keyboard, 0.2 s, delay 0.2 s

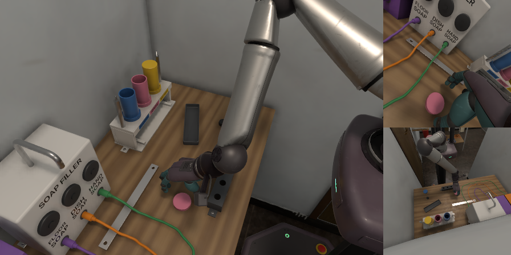R -27 673 377, 0 100 0, -93 0 38, 76, tips 15 1 125, 24 92 125, 6 92 125, -10 40 66, -21 39 59. Base. Camera 735, 0 73 68, 100 0 0

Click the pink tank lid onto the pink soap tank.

> s1
